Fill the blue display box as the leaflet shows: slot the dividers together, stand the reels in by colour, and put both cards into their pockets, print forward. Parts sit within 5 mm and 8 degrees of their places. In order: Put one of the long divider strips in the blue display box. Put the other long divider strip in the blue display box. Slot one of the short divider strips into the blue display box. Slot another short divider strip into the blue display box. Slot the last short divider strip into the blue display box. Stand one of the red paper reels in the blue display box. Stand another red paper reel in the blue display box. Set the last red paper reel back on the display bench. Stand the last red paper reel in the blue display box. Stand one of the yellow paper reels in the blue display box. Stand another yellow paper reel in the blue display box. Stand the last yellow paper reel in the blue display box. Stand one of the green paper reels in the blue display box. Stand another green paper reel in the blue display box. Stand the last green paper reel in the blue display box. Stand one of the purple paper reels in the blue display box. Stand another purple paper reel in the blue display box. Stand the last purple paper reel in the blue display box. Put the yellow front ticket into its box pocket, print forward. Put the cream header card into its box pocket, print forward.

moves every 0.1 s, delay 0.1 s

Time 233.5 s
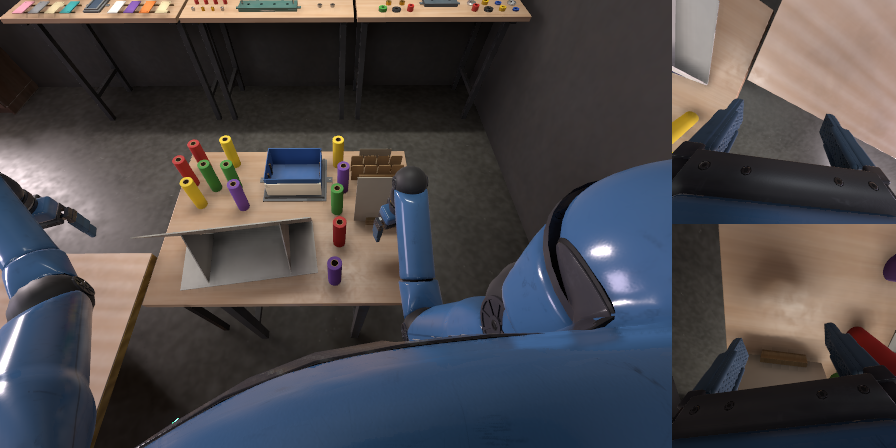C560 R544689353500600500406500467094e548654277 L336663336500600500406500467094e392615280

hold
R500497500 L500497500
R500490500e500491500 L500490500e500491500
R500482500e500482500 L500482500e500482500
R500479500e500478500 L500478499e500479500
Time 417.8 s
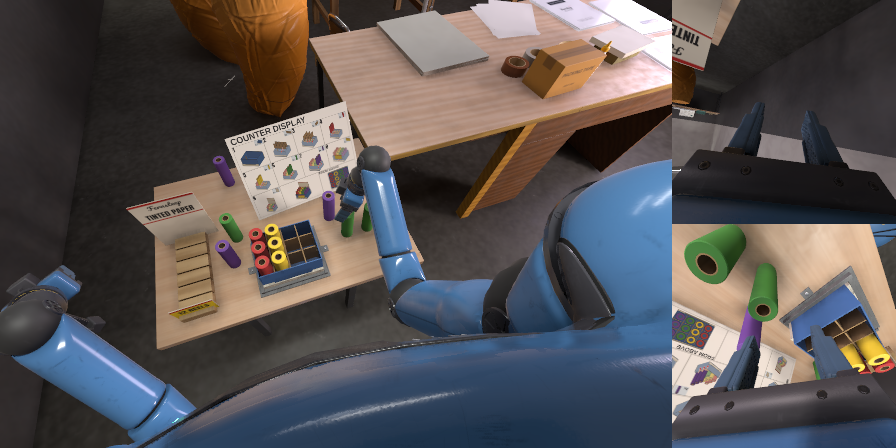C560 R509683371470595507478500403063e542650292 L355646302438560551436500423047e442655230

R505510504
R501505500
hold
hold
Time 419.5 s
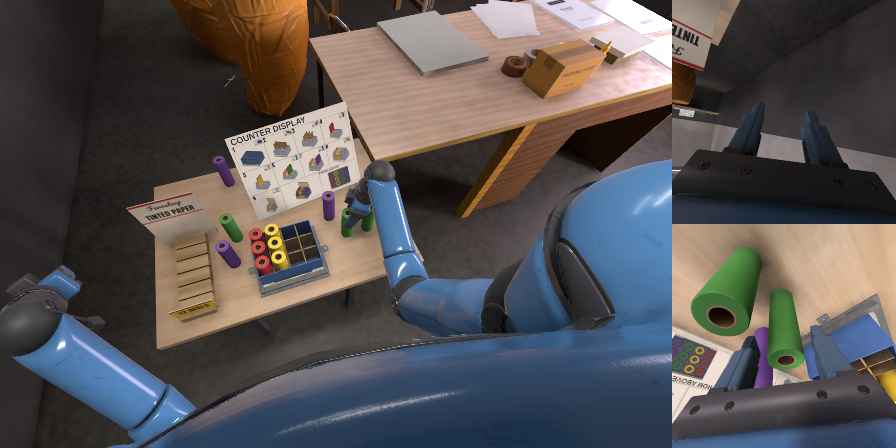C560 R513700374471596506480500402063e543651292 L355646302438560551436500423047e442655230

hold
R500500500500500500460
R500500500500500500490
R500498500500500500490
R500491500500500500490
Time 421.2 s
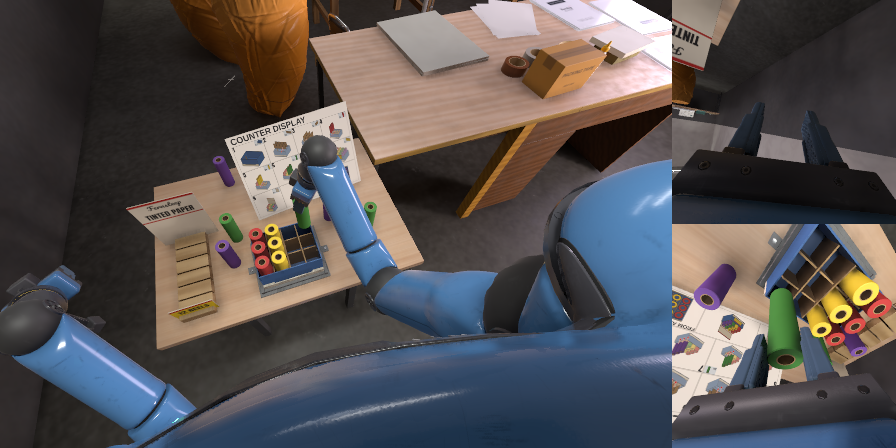C560 R476669365475596512458501409040e528647295 L355646302438560551436500423047e442655230

R486512495
R496510498500500501500
hold
hold
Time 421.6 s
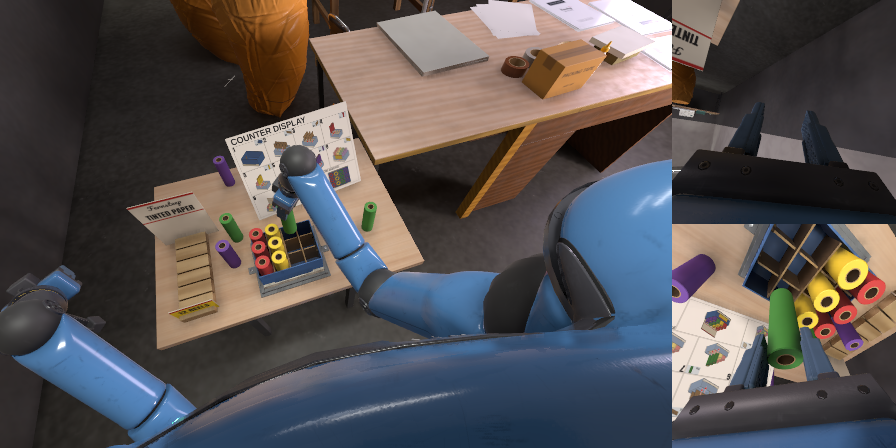C560 R468672362474596513455500411040e526647294 L355646302438560551436500423047e443655230

hold
R496502498
R493506497
R496508499500500501500
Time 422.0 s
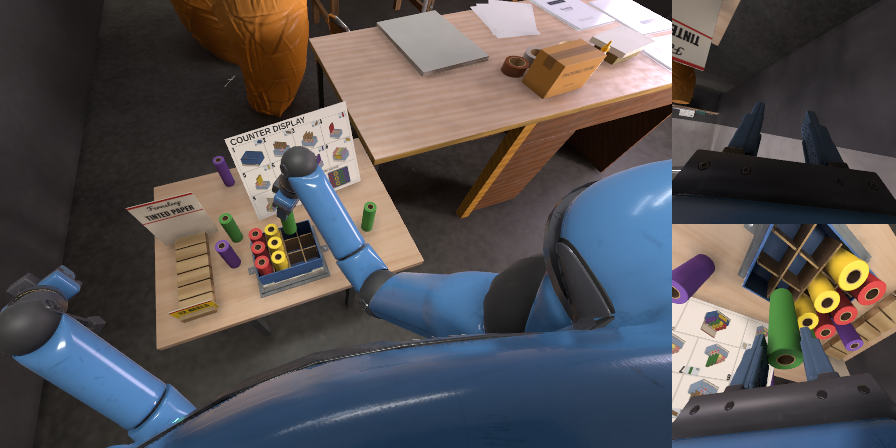C560 R467673362474596513455500411040e526647294 L355646302438560551436500423047e442655230

R499508500
R501510500
R501511500
R501507499
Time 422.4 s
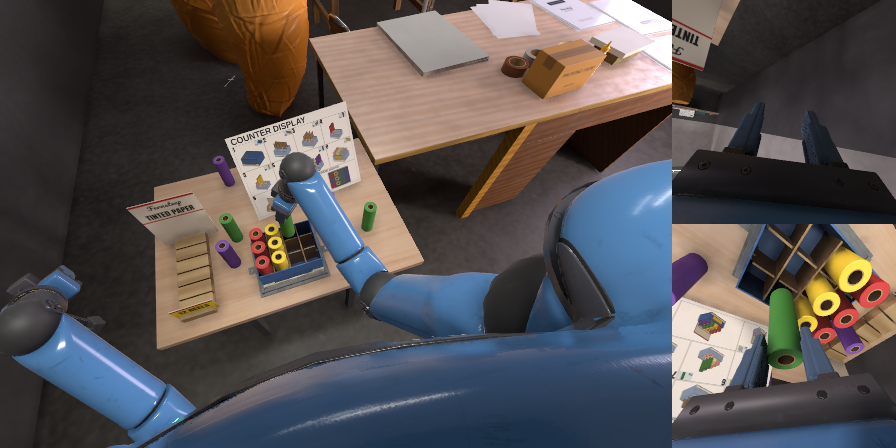C560 R466677361473595513455500411040e526647293 L355646302438560551436500423047e443655230

R500502499
hold
hold
R500513500
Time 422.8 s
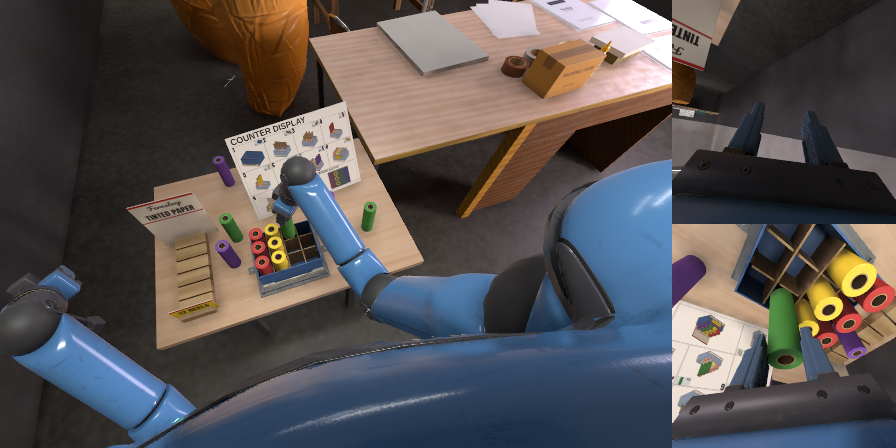C560 R466679361473595513455500411040e527648292 L355646302438560551436500423047e443655230

R500526500
R501530500
R501528500
R501526500
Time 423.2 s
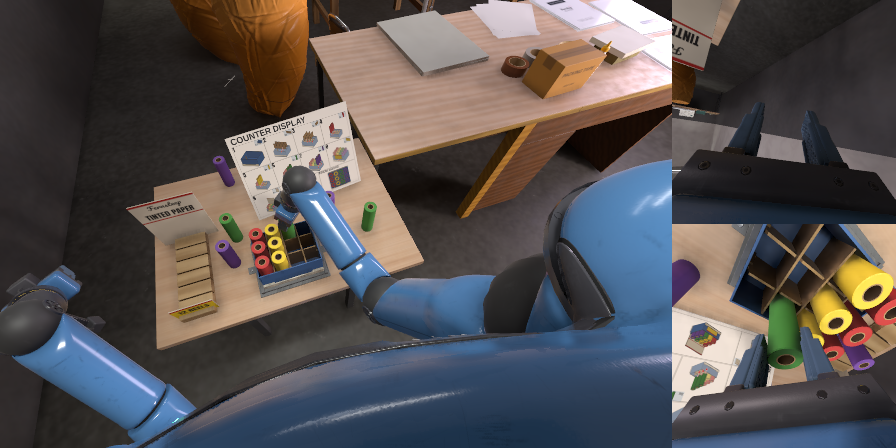C560 R466688361473595513455500410040e528649290 L355646302438560551436500423047e442655230

R500522499
R500512499
hold
hold
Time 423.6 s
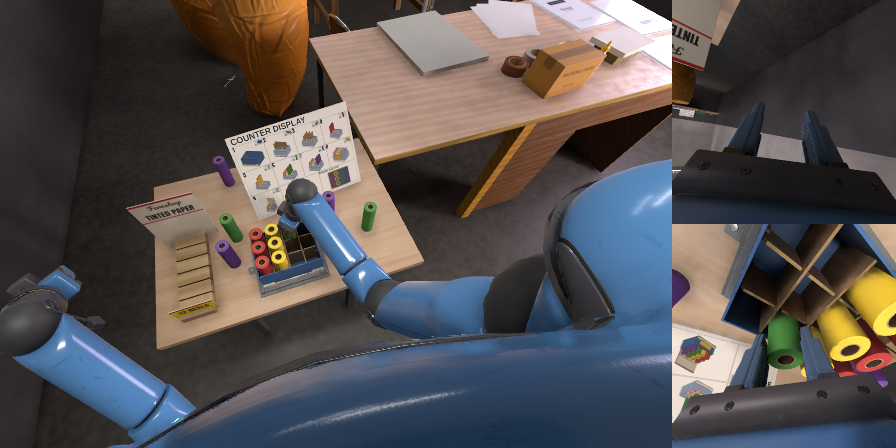C560 R466697361473595513455500411040e529649289 L355646302438560551436500423047e443655230

R500500500500500500510
R500500501500500500507
hold
hold
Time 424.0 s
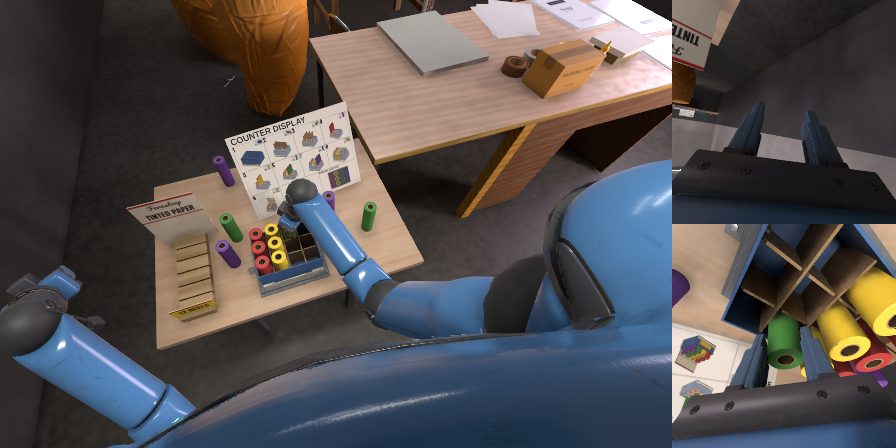C560 R466697361473595513455500411040e529649289 L355646302438560551436500423047e442655230

R500500500
hold
R500495500
R500487500
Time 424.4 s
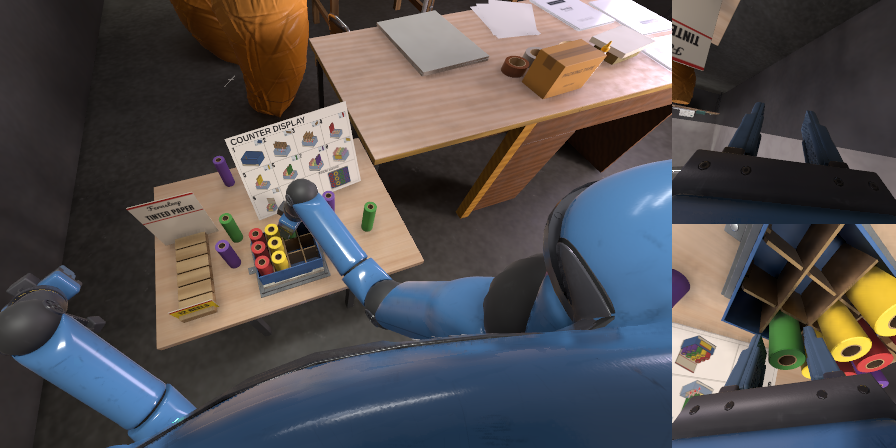C560 R466697361473595513455500411047e529649289 L355646302438560551436500423047e443655230

R500482500
R500481499
R499481500500500499516
R498480501
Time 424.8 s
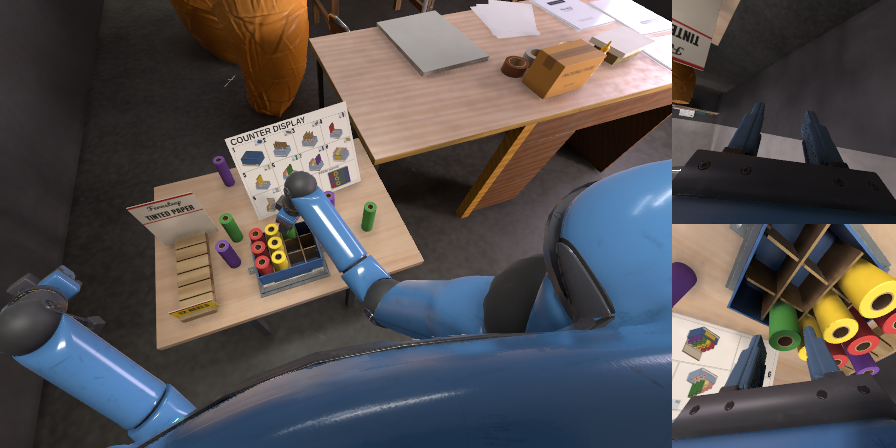C560 R466690361473595514455500411047e528649290 L355646302438560551436500423047e442655230

R487483502500502501500
R469488505501505502500
R455492507501507502500
R447494508502508503500
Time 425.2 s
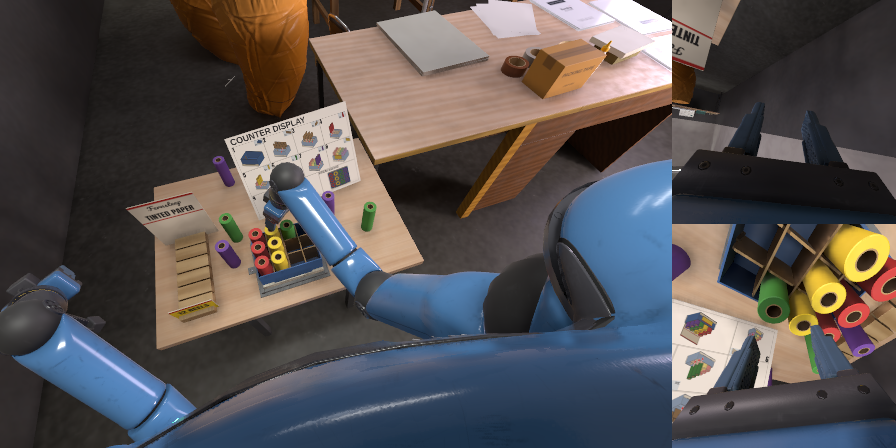C560 R456683363473595516451500413063e523647293 L355646302438560551436500423047e442655230

R444497508502508503500
R445500507502508503500
R446500507503508504500
R447499507503508504500
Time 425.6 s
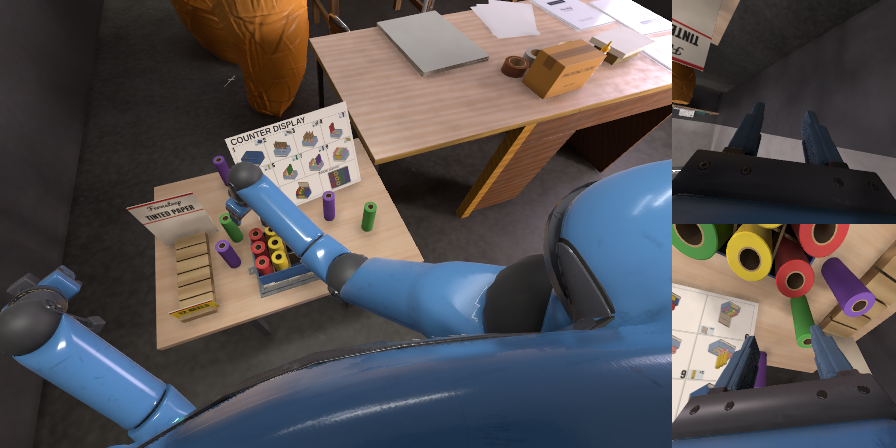C560 R432683367471593522440500420063e510638299 L355646302438560551436500423047e443655230

R458502505502507503500
R476510502501504502500
R491512501
R498506500
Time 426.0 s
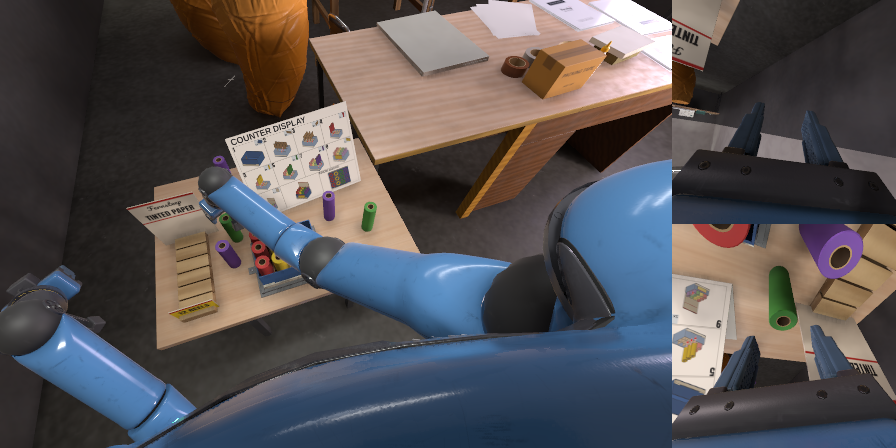C560 R417685369470592526434500425063e498628303 L355646302438560551436500423047e443655230

hold
R501500500
hold
R500503500
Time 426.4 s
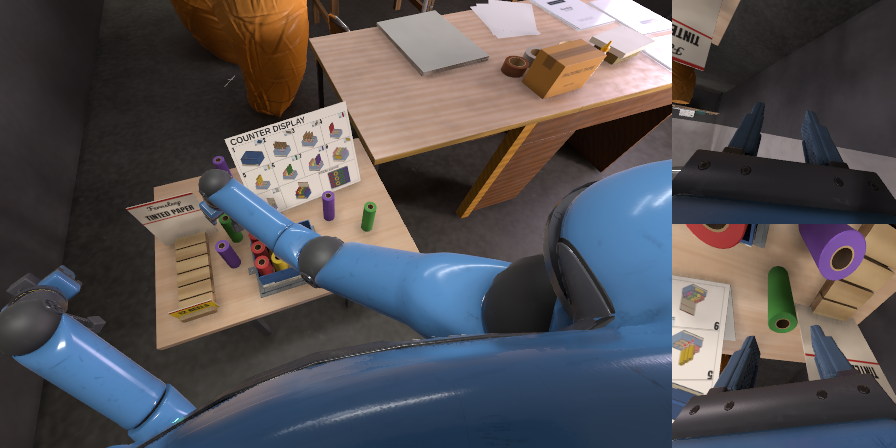C560 R416686369470591527434500425063e497627303 L355646302438560551436500423047e442655230

R500509500
R500518500
R501526500
R501526500
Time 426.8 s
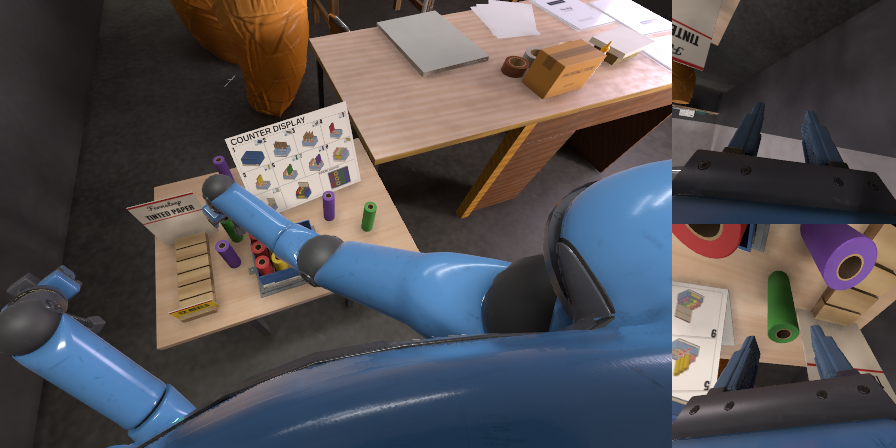C560 R417692369470592527434500425063e497627304 L355646302438560551436500423047e443655230

R501520500
R500512500
hold
hold
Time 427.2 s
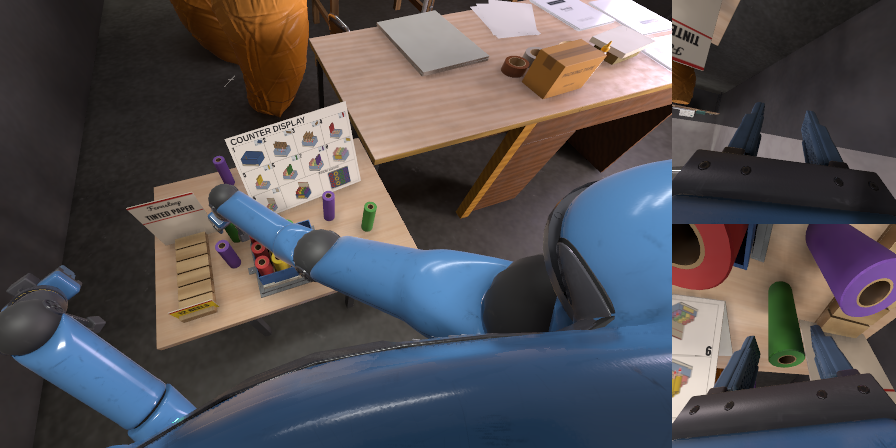C560 R417700369470591527434500425063e495624305 L355646302438560551436500423047e443655230

R501500499500501500460
R501500499500501500460
R500500499500500500460
hold
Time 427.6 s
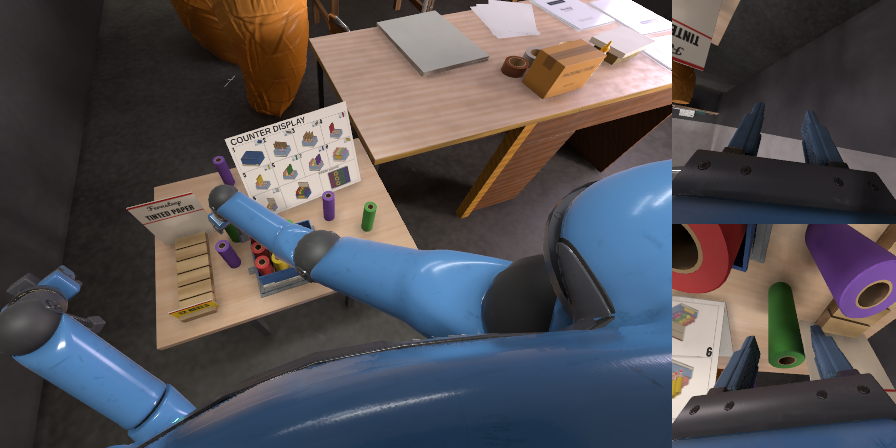C560 R417700369470591527433500426063e495625305 L355646302438560551436500423047e442655230

hold
R500499500500500500460
R500499500500500500490
R500499500500500500490
R500498500500500500490
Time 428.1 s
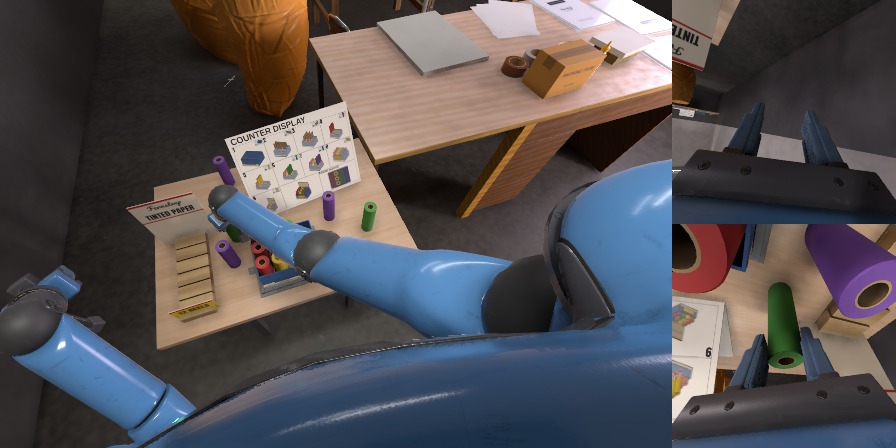C560 R417700369470592527433500425040e495624305 L355646302438560551436500423047e443655230

R501491500
R501480500
R505466502500499500500
R513456504501498500500
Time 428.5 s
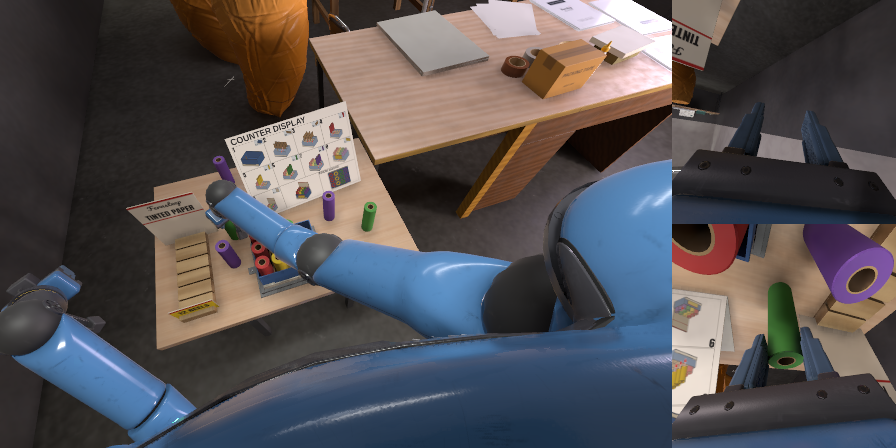C560 R417694369470592527433500425040e496626304 L355646302438560551436500423047e443655230

R526457506502496502500
R538464508503494503500
R543465505503493504500
R543465501503494504500
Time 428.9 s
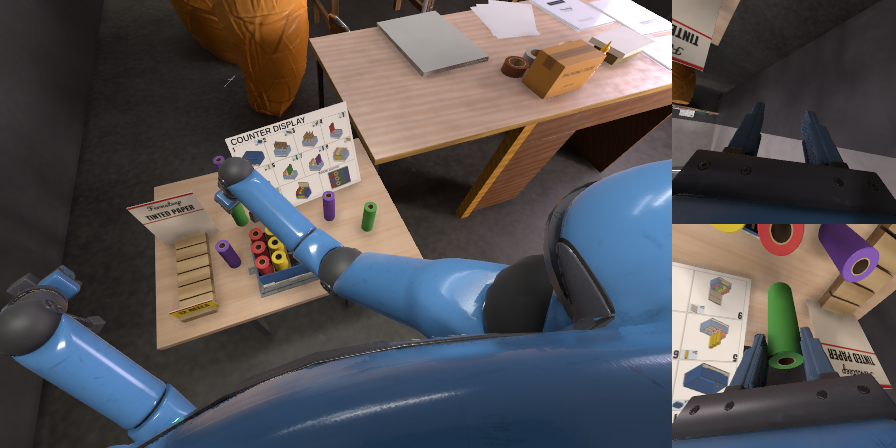C560 R430676372465589528439501421040e506635301 L355646302438560551436500423047e443655230

R543467494502494502500
R543469485500495498500
R543475476498496494500
R543483469497496491500
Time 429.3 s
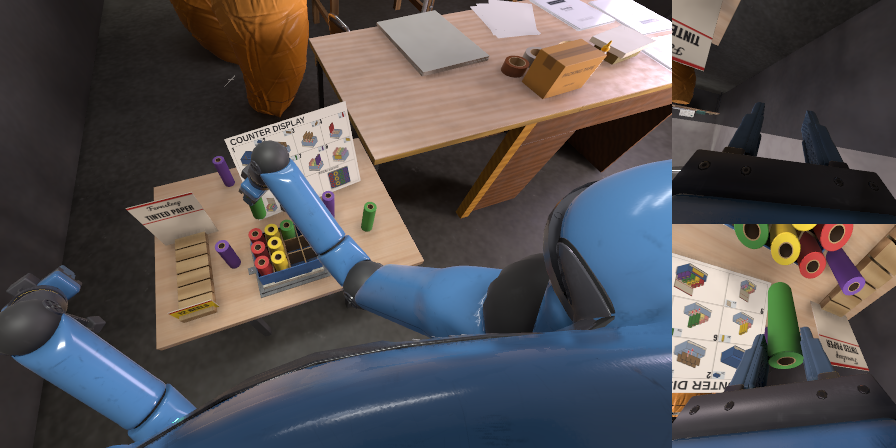C560 R449661367462589526446502416040e517643297 L355646302438560551436500423047e442655230

R543494465497496491500
R542505465497497494500
R537520472498496500500
R529531482499495504500
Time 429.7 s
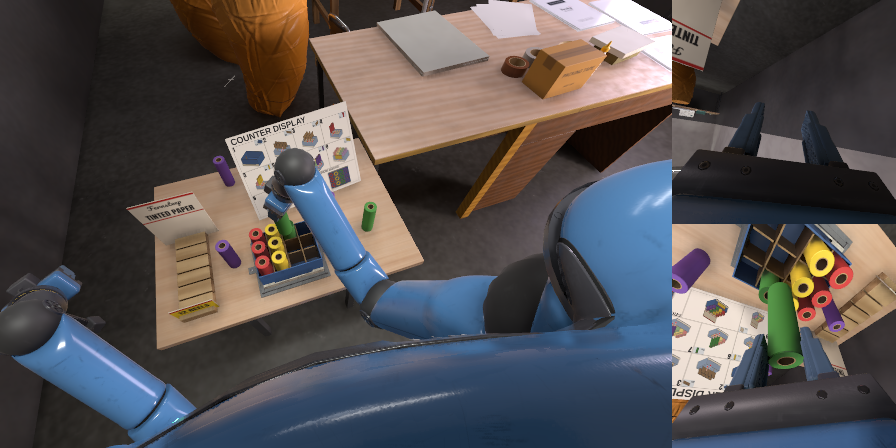C560 R467660352469593521451503413040e526648289 L355646302438560551436500423047e443655230

R514530492499496504500
R501522499
R497512501
hold
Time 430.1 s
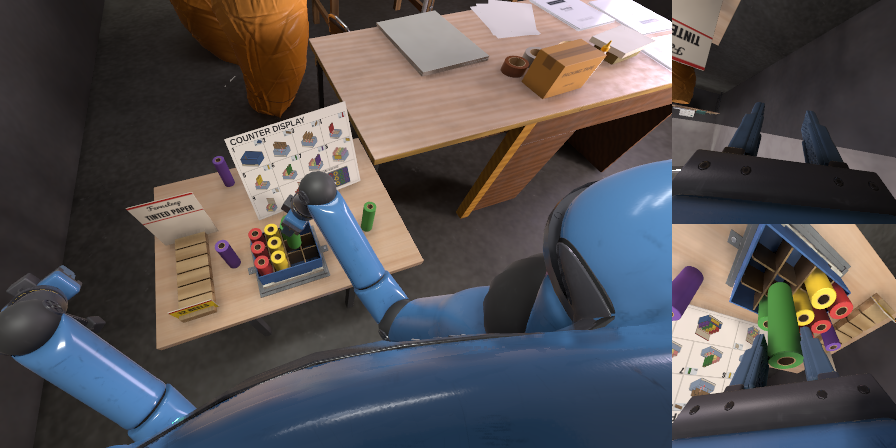C560 R472672349464592518455500411040e535653280 L355646302438560551436500423047e442655230

hold
hold
R501499500500500501500
hold
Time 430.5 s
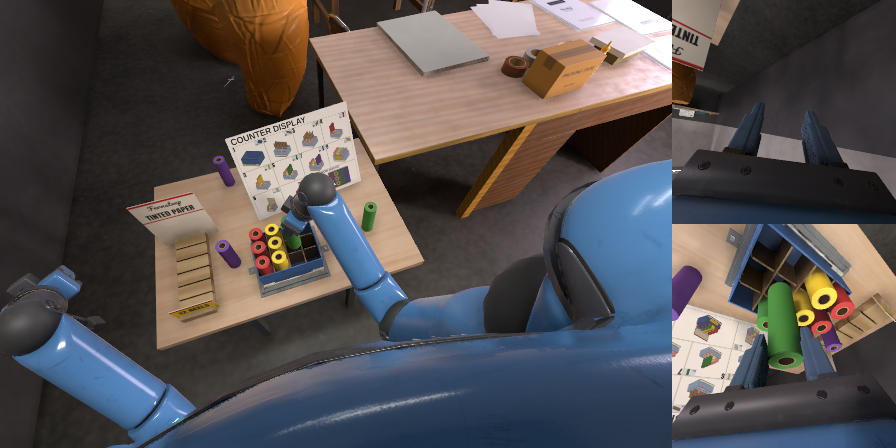C560 R472672349464592518455500411040e536653280 L355646302438560551436500423047e443655230

R499502501
R495505502
R494507503
R496508502
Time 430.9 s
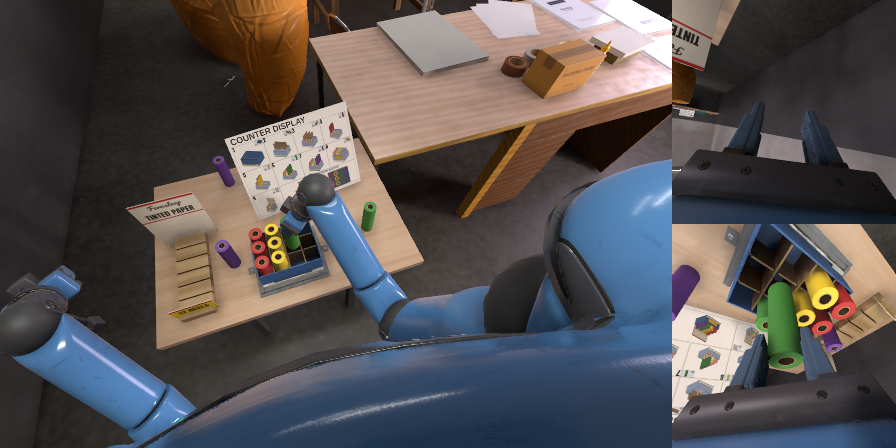C560 R470674350464591518455500411040e535653280 L355646302438560551436500423047e442655230

R499513500
R501521499
R501530499
R501538500
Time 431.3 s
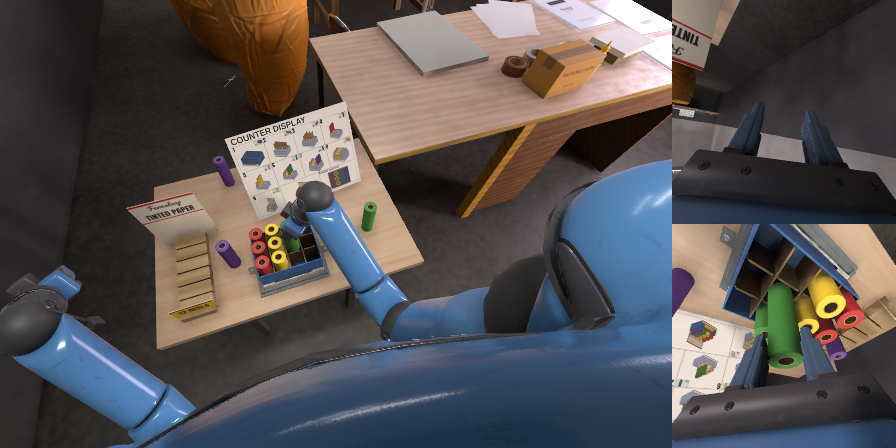C560 R470682350464591518455500411040e536653279 L355646302438560551436500423047e443655230

R500537500500500500500
R500530499
R500519499
hold
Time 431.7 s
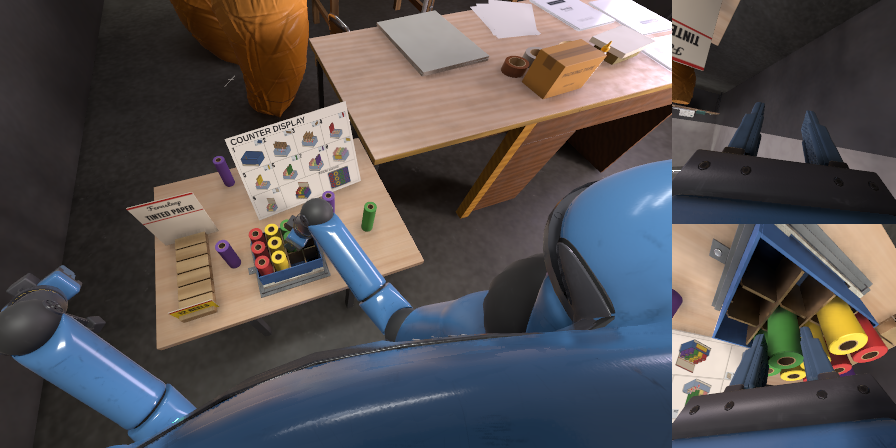C560 R470697350464591518455500411040e538654276 L355646302438560551436500423047e443655230

R501500500
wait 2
R500500500500500500510
R500500500500500500506
hold
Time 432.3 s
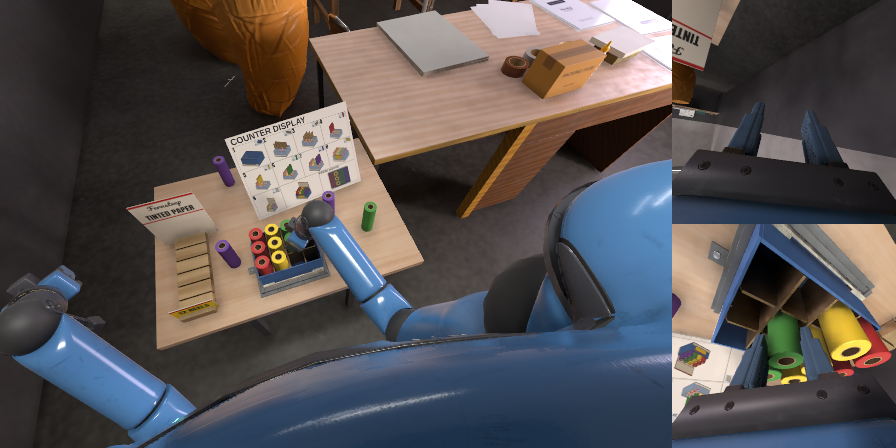C560 R470698350463591518455500411040e539654276 L355646302438560551436500423047e442655230

hold
hold
hold
R500495500
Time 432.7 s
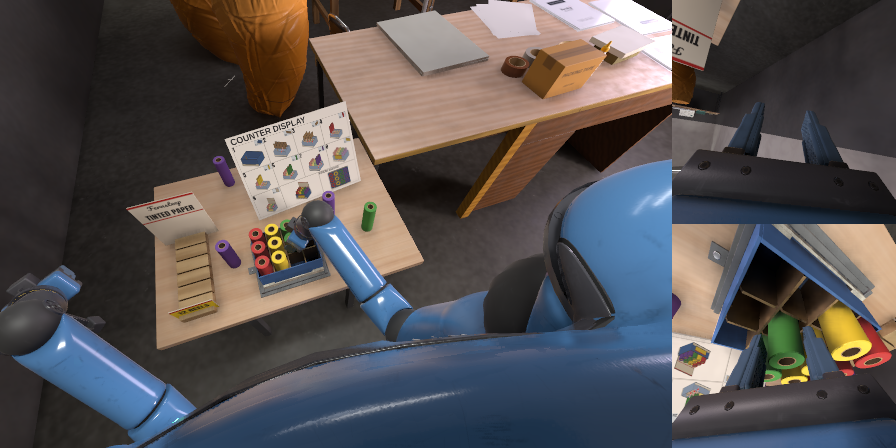C560 R470698350463591518455500411046e539654276 L355646302438560551436500423047e442655230

R500487500
R500482500
R500481500
R500482500500500500517
